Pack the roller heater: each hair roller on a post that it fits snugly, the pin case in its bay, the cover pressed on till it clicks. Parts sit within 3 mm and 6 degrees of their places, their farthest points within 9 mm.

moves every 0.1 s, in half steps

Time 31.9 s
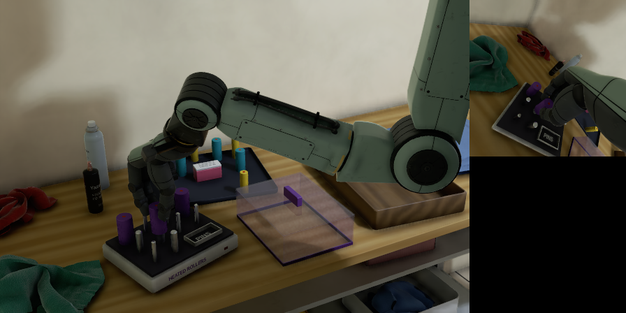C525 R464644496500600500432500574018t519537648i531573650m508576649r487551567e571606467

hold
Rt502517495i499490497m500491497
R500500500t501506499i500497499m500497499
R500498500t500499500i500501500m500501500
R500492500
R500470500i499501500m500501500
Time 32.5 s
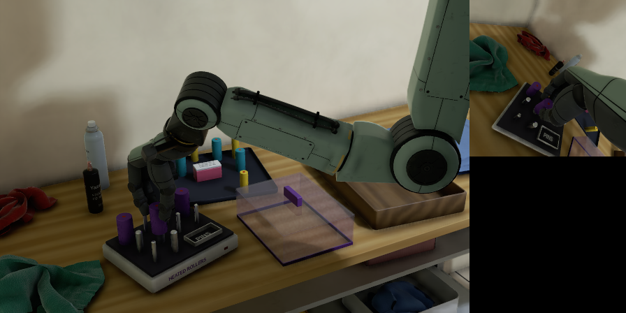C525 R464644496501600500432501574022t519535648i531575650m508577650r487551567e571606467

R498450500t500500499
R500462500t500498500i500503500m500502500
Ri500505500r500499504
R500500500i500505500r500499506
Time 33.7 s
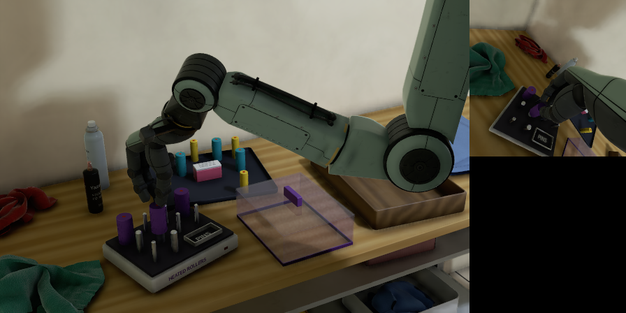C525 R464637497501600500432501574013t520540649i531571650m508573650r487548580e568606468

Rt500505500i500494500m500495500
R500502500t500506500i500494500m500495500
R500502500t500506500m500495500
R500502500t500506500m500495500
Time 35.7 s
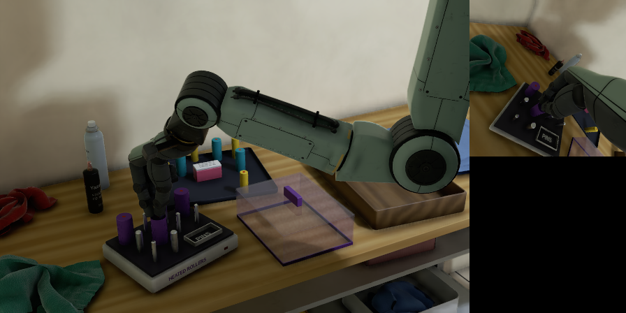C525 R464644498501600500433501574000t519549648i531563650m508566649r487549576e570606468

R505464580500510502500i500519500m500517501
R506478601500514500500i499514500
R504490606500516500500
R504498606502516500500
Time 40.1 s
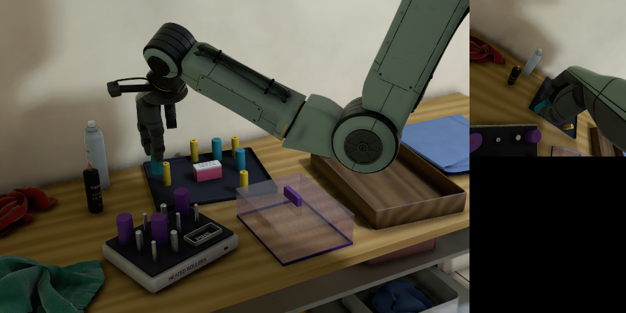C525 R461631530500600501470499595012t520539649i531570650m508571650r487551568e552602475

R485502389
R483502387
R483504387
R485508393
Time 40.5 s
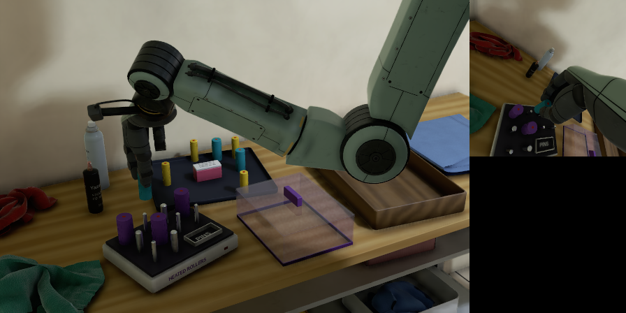C525 R458631505500600501470499596012t520539649i531570650m508571650r487552567e552602468

R487516415
R492520441
R496514470
R499504490
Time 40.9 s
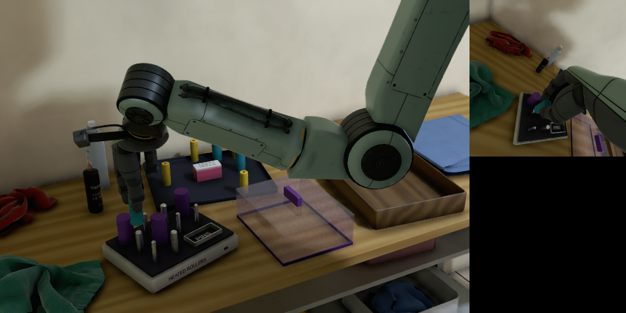C525 R456634489500600500470500595012t520539649i531570650m508571650r487552567e552602465

hold
R500500500
R500502502
R502514504
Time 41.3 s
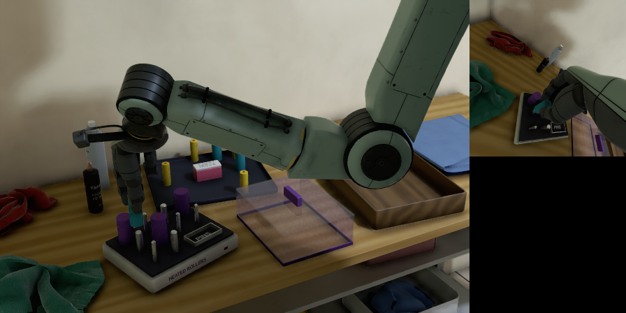C525 R456635489500600500470500595012t520539649i531570650m508571650r487552567e551602465

R502526504
R502528504
R500524502
R500526498
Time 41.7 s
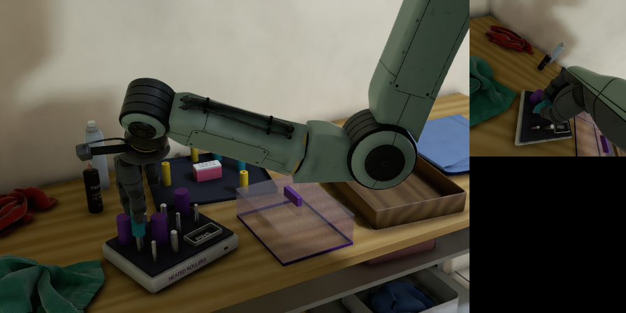C525 R456641489500600500470500595012t520539649i531570650m508571650r487552567e553603465

R498528498
R500522498
hold
hold
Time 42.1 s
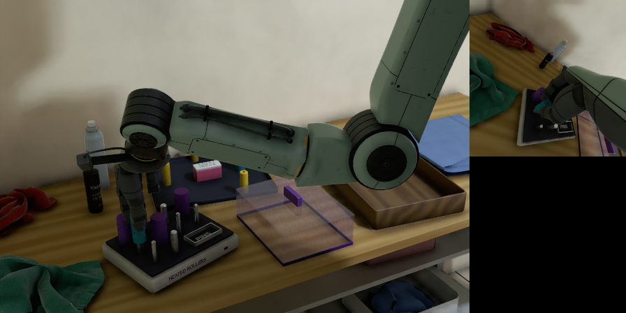C525 R456644489500600500470500595012t520539649i531570650m508571650r487552567e554603465

hold
R500500500t502517494i498492497m499491496
Rt500506499i499497499m500497499
R500498500t500499500i500501500m500501500
R500492500
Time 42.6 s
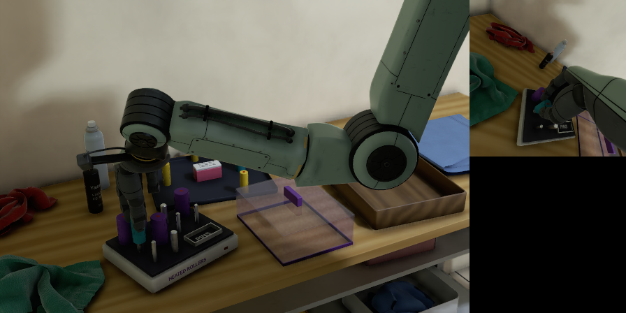C525 R456644489500600500470500595014t520538649i531571650m508572651r487552567e554603465

R500472500i500501500m500501500
R500452500t500500499
R500464500t500498500i500503500m500503500
Rt500495500i500506500m500506500r500498503
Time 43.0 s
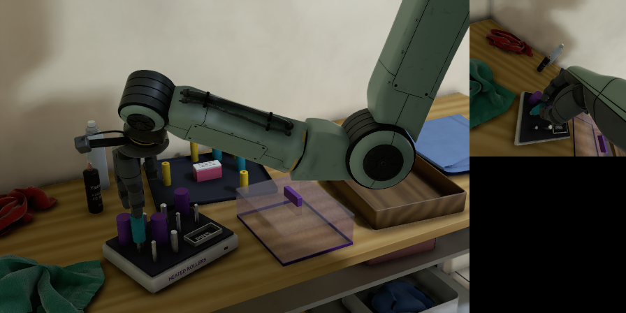C525 R456637489500600500470500595016t520537649i531572650m508573651r487552567e552602465

R500500500t500497500m500505499r500497507
Rr500497508
Rt500504500i500497500m500496499r500498510
R500500504t500506500i500494500m500495500
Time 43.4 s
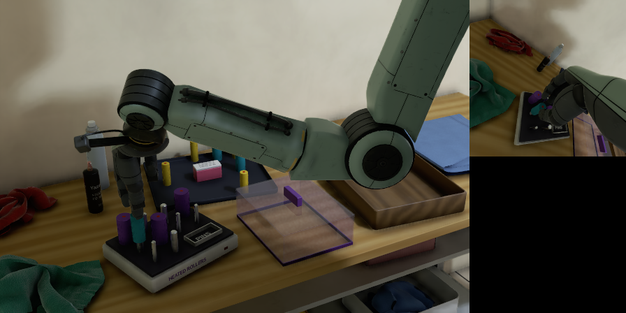C525 R456637489500600500470500595024t520534649i531577650m508577650r487548576e552602465

R500502508r500500504
R500504506t500505500i500494500m500495500
Rt500504500i500494500m500495500
R500502500t499504500i500494500m500495500
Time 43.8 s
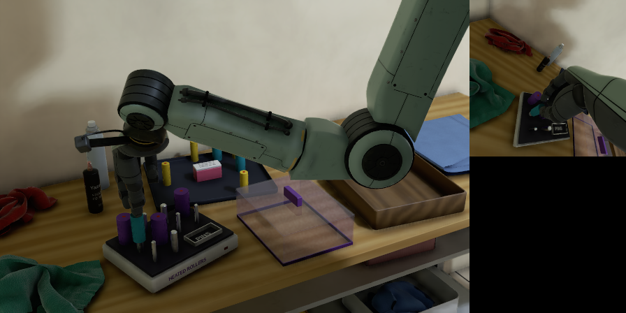C525 R456637490500600500470500595010t520541649i531569650m508571650r487548580e552602465

R500502500t499504500i499494500m500495500
R500504500t500504500i499494500m500495500
Rt500505500m500495500
R500502500t500505500m500495500
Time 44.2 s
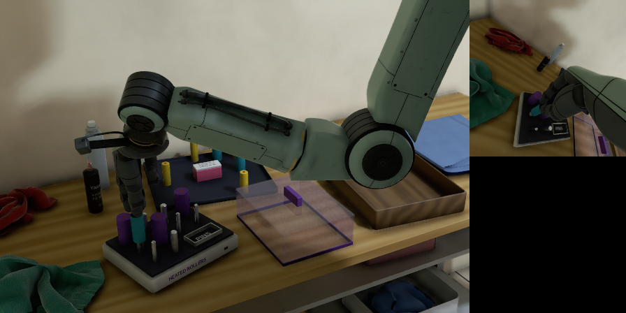C525 R456638490500600500470500595000t519545649i531563651m508565650r487548580e552602465

R500504500t500505500m500497500
R500514500t500505499i500497499m500497499r500500499
R502526500t501510497i499495498m499495498r500500497
R502534500t501511496i499494497m499494497r500500496
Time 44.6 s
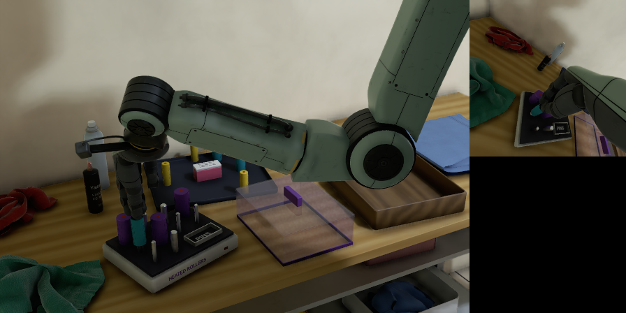C525 R456641490500600500470500595000t520549649i531561650m508562650r487548579e553603465

R504536500t501514495i498493497m499493497
R504538500t502516494i498493497m500493496r500500496
R502536502t502518493i498492497m500492496
R504534504t503517493i498493497m499493496r500500497
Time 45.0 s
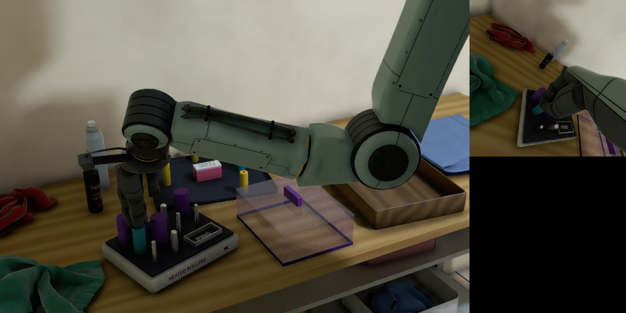C525 R456644489499600500470500595000t519550648i530560649m508560649r487548575e554603465

Rr500501497
R502534504r500501497
Rt503521491i498491496m499492495r500501497
R504530504t504521492
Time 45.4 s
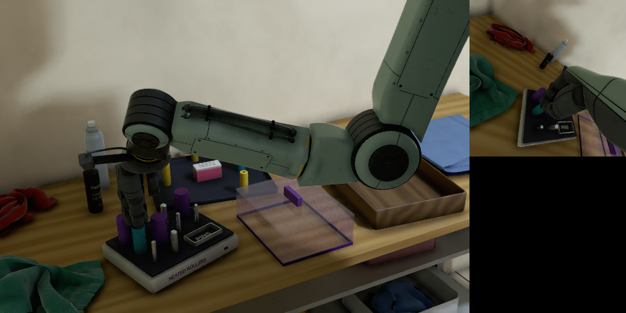C525 R456644489499600499470500595000t518550648i530559649m507559649r487549571e554603465

R504508504t503511495i499499498m500500498r500500501
R505484510t501492500i501511501m501513501r500499506
R520468541t500480501i501524503m501524503r500498508
R538464570t500477502i501516501m501519502r500499507
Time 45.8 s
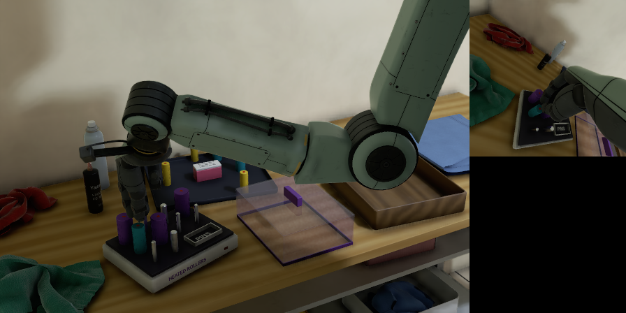C525 R458641494500600500470501595006t520545647i531569650m507571649r487548575e555603466

R547478587t500484501i500514500m501513501r500500505
R546490593i499505499
R544498593
R547502591
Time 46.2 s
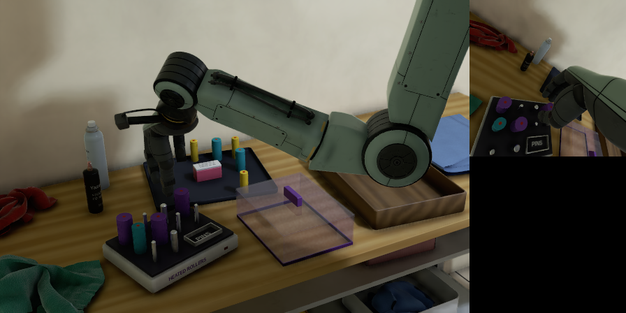C525 R468638513500600499470501595034t520529648i531583650m508583650r487548580e562605470

R546500593
R548500593
R546500593
R546500593
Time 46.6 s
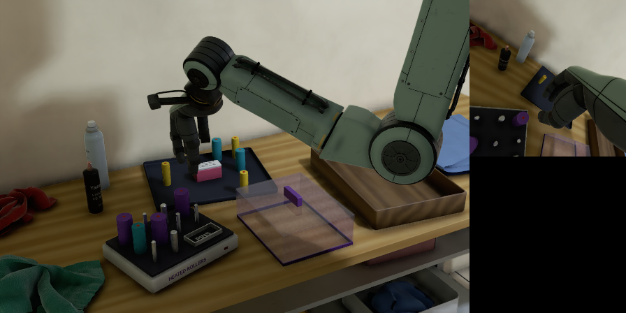C525 R478638534500600499470501595035t520529648i531583650m508583650r487548580e566605473

R547500591
R547500591
R546504593
R544506593
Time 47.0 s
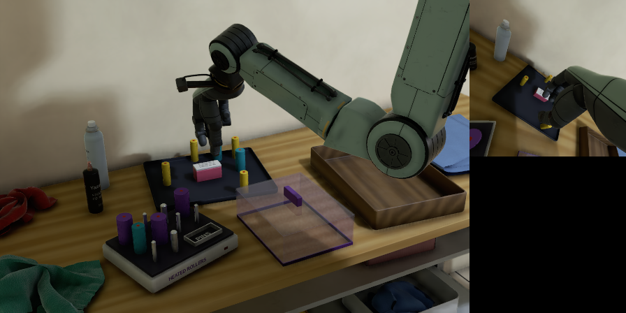C525 R488639555500600499470501595035t520529648i531583650m508583650r487548580e567605477

R545512591
R545518591
R543530585
R539542577
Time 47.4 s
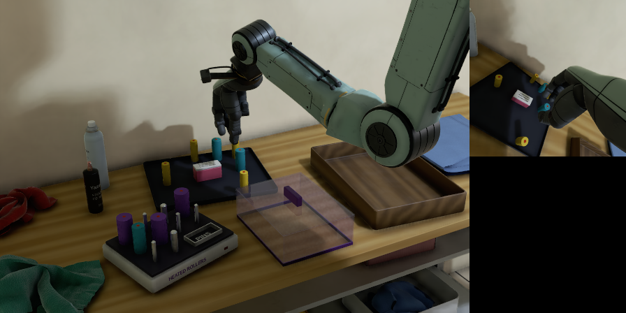C525 R498643574500600499470501595035t520529648i531583650m508583650r487548580e566604484

R525548552
R513546525
R504528506
R500510498
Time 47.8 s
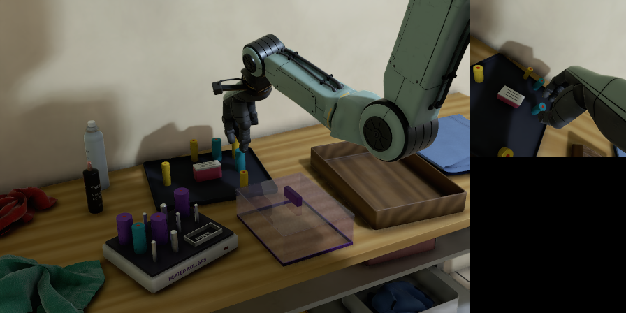C525 R501652582500600499470501595035t520529648i531583650m508584650r487548580e566603487

hold
hold
R500514500t500501501i500498500m500497500
R500526500t500505501i500494500m500494500
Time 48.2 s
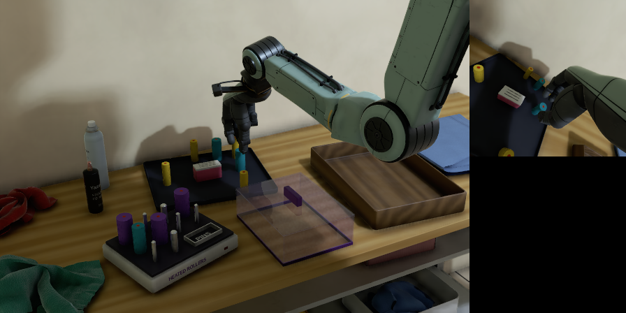C525 R501653582500600500470500595035t520529649i531583650m508583650r487548580e566604486

R500530500t500505500
R500526500t500506500i500494500m500494500
R500518500t500506500i500494500m500494500
Rt500505500i500494500m500494500
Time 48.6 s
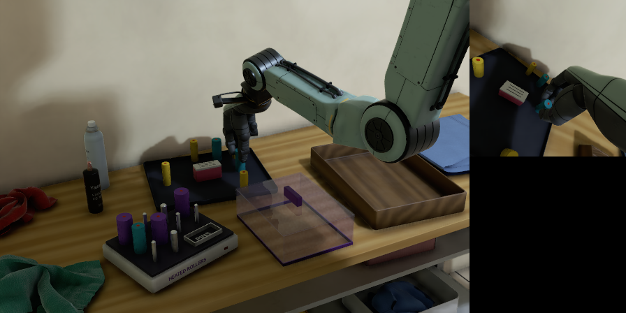C525 R501658582500600500470500595021t520536649i531575650m508575650r487548580e566604486

Rt500505500i500494500m500494500
Rt500501500i500494500m500499500
Rm500500499
Rt500511497i499496498m500495497r500500499
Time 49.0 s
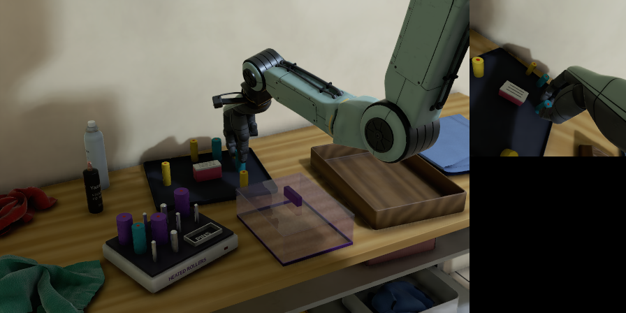C525 R501658582500600500470500595016t520536650i531570651m508573651r487548580e566604486

R500496500t501519494i499494497m499491496r500500496
R500476500t502517494m499492497
R500450500t502518494i499493497m499491497r500500496
R498424498t501516495i498492497r500500497
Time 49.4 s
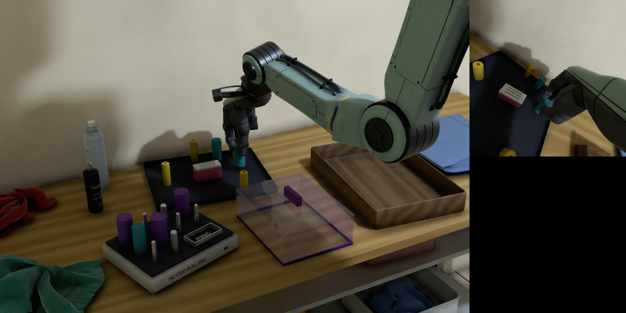C525 R501655582500600500470500595013t520539648i531570650m508572650r487548576e566604486

R496408492t501517495i498491497r500500497
R484414471t501519494i498490497m500489496r500500497
R469432446t501521493i498489496m500489495r500501497
R458456425t501523493m500488495r500501497
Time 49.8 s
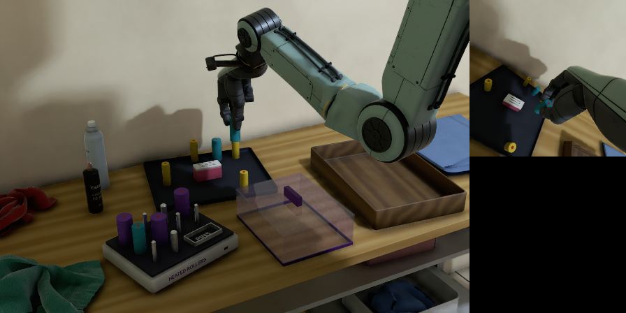C525 R498635576500600500470500595012t520540648i531570650m508572650r487549572e565604486

R455474415r500501497
R453486411r500501497
R451492411
R451498409
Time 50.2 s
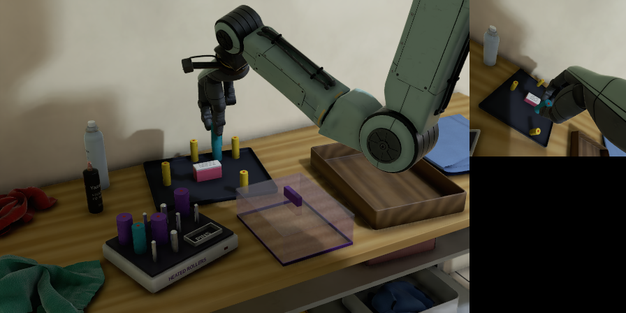C525 R488631557500600501470500595012t520540649i531570650m509572650r487550569e565605479

R451502409t502523492m499488494r499502499
R451502411
R451500411
R451500411
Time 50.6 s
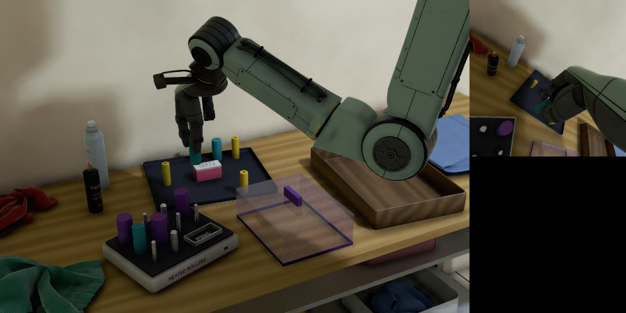C525 R478631537500600500470500596012t521540649i531570650m508571650r486552567e564605475

R451502411
R453504413
R455508417
R466514436
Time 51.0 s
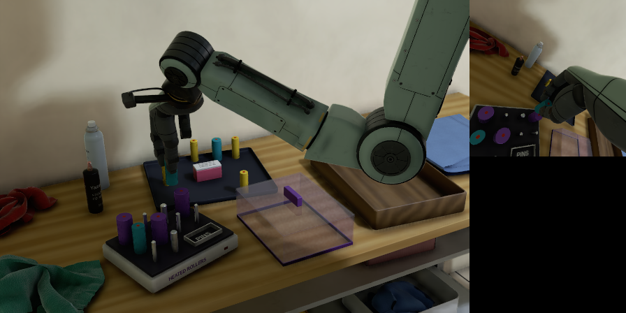C525 R469632519500600501470500596012t521540649i531570650m508571650r486552567e560604471

R479518457
R489512479
R496504494t500520493i498491497m499490496
Rt500518494i498492497m499491496
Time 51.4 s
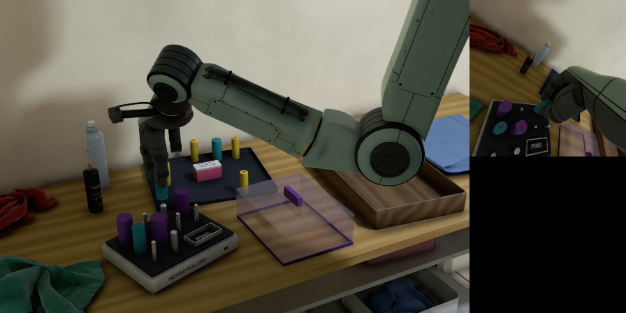C525 R465635511500600500470500595012t521540649i531570650m508571650r486552567e558604470

Rt499516495m499492497
R500502502
R500514504
R502526506
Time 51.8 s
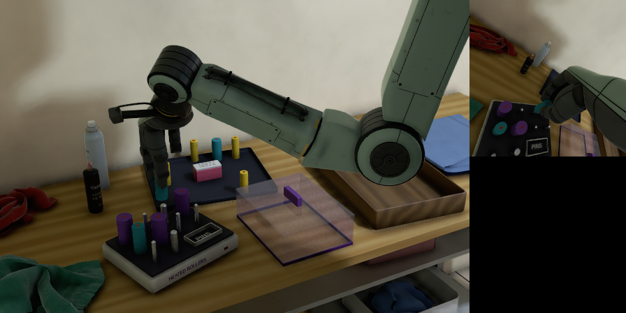C525 R465636512500600500470500595012t520540649i531570650m507572650r486552567e559604470

R502528504
R500526500
R500526500
R500528498
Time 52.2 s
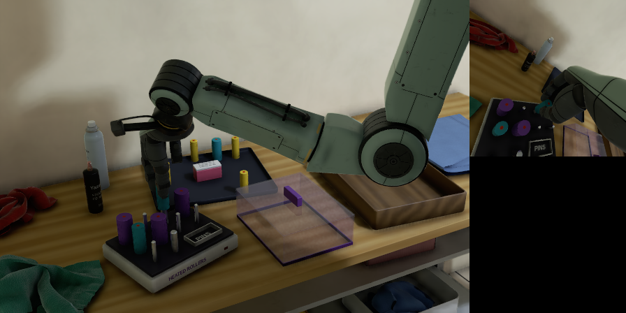C525 R465641512500600500470500595012t520540649i531570650m507572650r486552567e560604470

R500520498t500517494m500490495
R500510500t501519493i498491497m500489495
Rt501522493i498490497
Rt501523492i498489496m500489495
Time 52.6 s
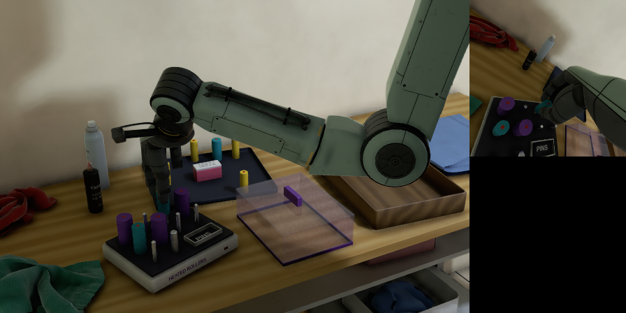C525 R465644512500600500470500595012t520539649i531570650m508571650r486552567e561605470

Rt500517494i498492497m500491496
Rt500506499i499497499m500497499
R500500500t500499500i500501500m499500500
R500498500m500501500
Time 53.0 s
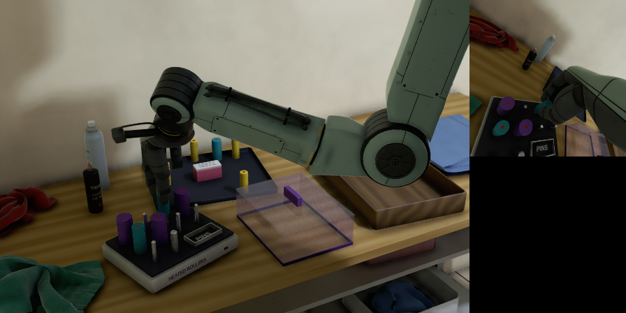C525 R465644512500600500470500595013t520538649i531570650m508572650r486552567e561605470

R500492500t500500499i500501500m500501500
R500470500t500500499i500501500m500501500
R500452500t500498500i500503500m500503500
R500464500t500496500i500506500m500505499r500498503
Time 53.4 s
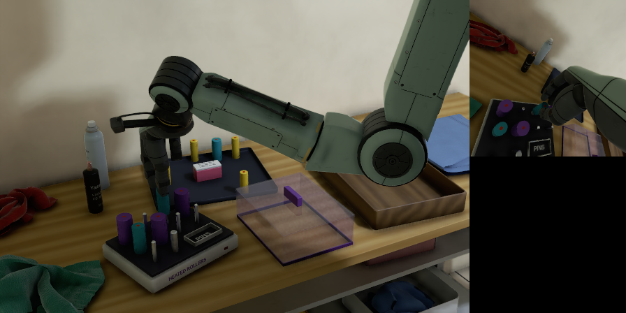C525 R465638512500600500470500595017t520537648i531572650m507574650r486552567e559604470

R500488500t500497500r501497507
Rr501497508
Rr501498508
Rt500502500i500498500m501499500r500499506
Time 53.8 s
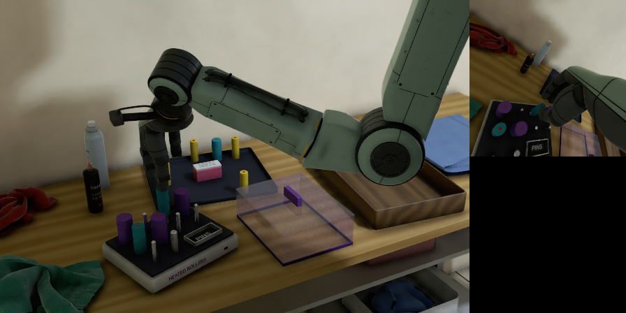C525 R465637512500600500470500595025t520534648i531578650m508578649r487549575e559604470

R500500504t500505501i500495500m501496501
R500502508
Rt499504500i499495500m500496500
R500502502t499506500i499495500m500494500
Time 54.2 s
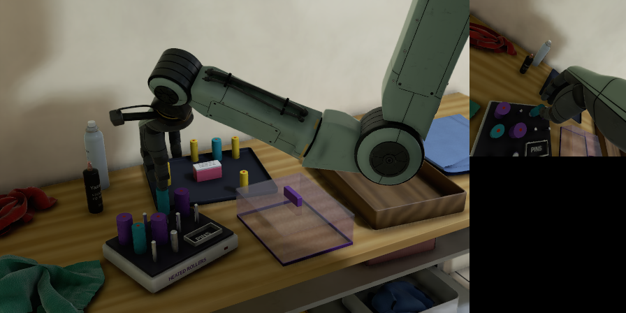C525 R464637513500600500470500595016t520538649i531573650m509575650r487548579e559604470

R500502500t500506500i500495500m500494500
R502504500t500505500i500494500m500495500
Rt500506500i500494500m500494500
R500502500t500506500i500494500m500494500
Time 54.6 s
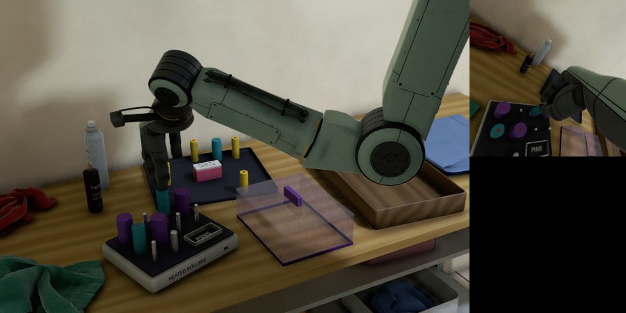C525 R465638513500600500470500595005t520544649i531567650m509569650r487548579e559604470

R500502500m500494500
R500504500t500504499i500497499m499498499
R500514500t501509497i499495498m499495498r500501498
R500526498t501513495i498494497m499494497r500500497
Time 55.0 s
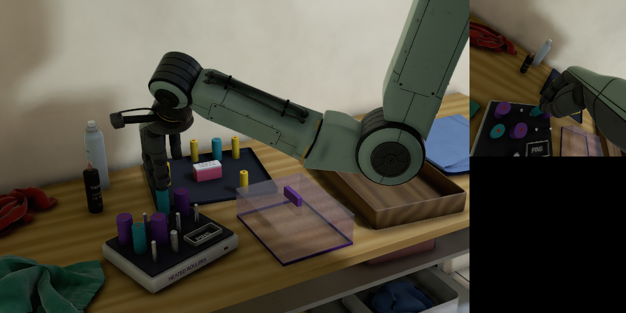C525 R464639513500600500470500595000t520550649i531562650m508563650r487548579e559604470

R502534498t502523491i497489496m499489495r500500496
R504538498i497489496m499490495r500500496
R504538500t502518493i498491497m499492496r500500497
R504536500t501507497i499495498m500497498r500500497
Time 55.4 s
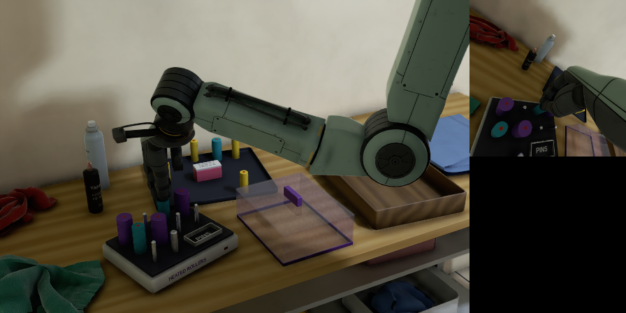C525 R464644513500600500470500595000t519553648i531561650m507561649r487549574e561605470

R504534498t501505498i499497499m500498499r500501497
Rt502513494i498492497m500494497r500501497
Rt503518492i497489495m499491495r500501497
Rr500501497
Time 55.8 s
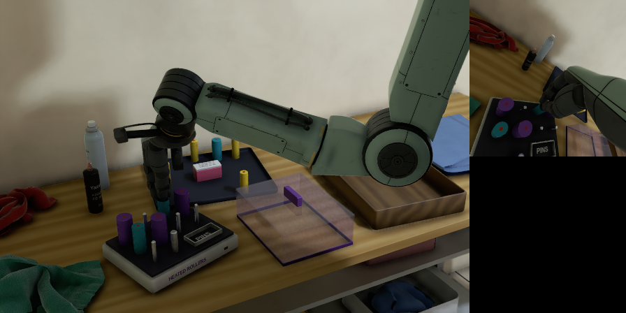C525 R464645513499600500470500595000t519554647i531561650m507562649r487549571e561605470

R504528500t503518493
R504506502t502508497i498497498m501498498r500500501
R504484508t501489501i500511500m501511501r500499507
R510468539t500479502i501514500m501516501
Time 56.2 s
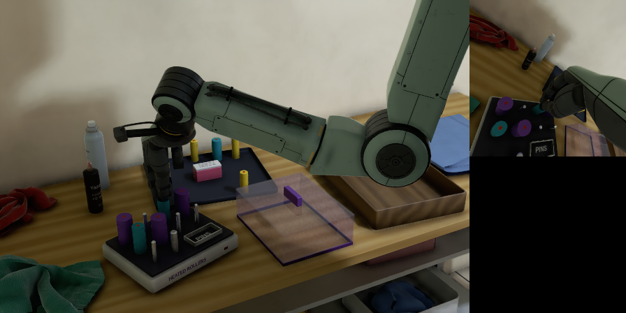C525 R465644513500600499470501595000t519553647i531564649m507564648r487550571e561605470

R522462571t500478502i500517501r500499507
R529476590t500482502i500514501m501513501r500499505
R526490596t500491500
R526498598t500496500r500500502
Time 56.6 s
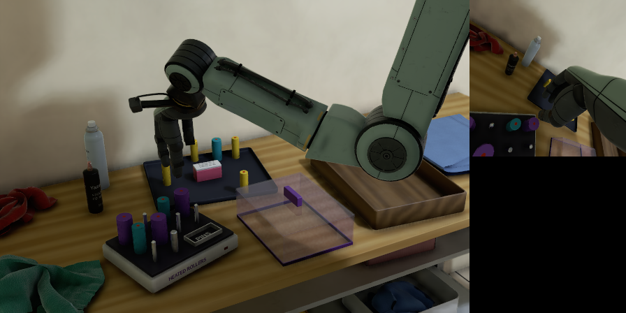C525 R469638529500600499470501595030t520531649i531581650m508580650r487548578e560604474

R526500598m500502500
R526500596
R528500596
R528500598
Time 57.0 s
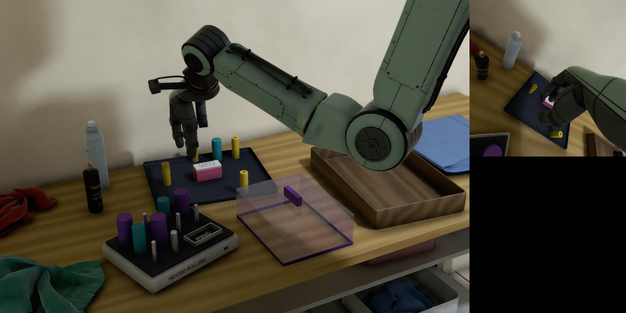C525 R476638553500600499470501595035t520529649i531583650m508583650r487548580e559603481

R526502598
R526504596
R526506596
R526512596
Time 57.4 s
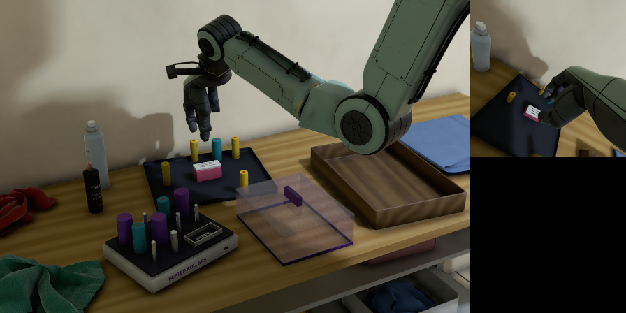C525 R481639572500600499470501595035t520529649i531583650m508583650r487548580e556600490

R526520594
R523530588
R521542577
R515546551
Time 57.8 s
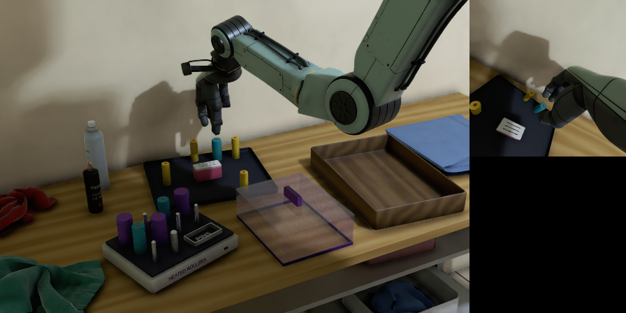C525 R486646594501600499470501595035t520529649i531583650m508583650r487548580e554597501

R507544524
R500526506
hold
hold
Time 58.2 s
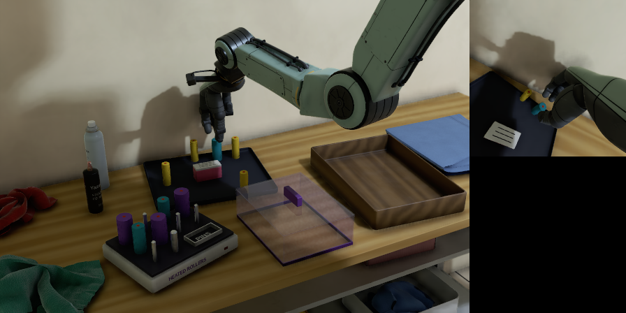C525 R487652597500600499470501595035t520529649i531583650m508583650r487548580e554596502

R500502500
R500502500
hold
hold
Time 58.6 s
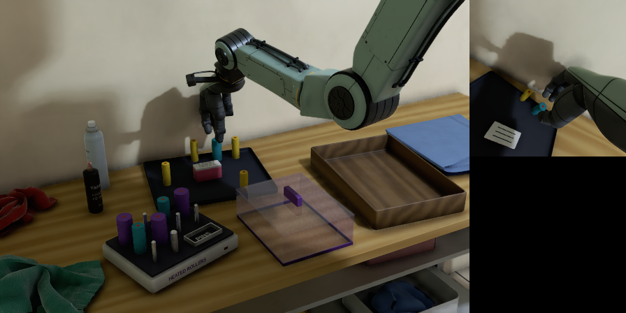C525 R487652597500600500470500595035t520529649i531583650m508583650r487548580e554596502

R498512500t500504500i500495500m500497500
R498526500t500505500i500493500m500495500
R500532500t500505500
R500528500t500505500i500493499m500495500
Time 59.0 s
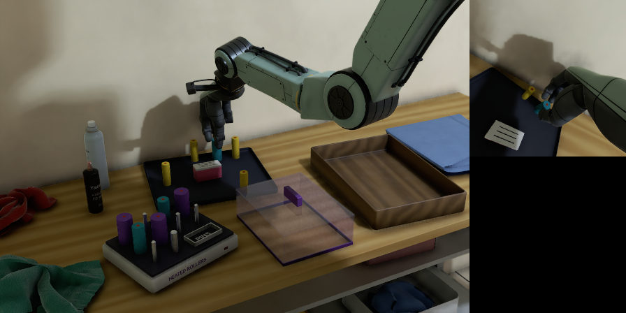C525 R487657597500600500470501595025t520534649i531577650m508578650r487548580e553596502

R500516500t500504500i500493500m500495500
R500504500t500504500i500494500m500495500
Rt500504500i500495500m500495500
Rt500504500i500493500m500495500
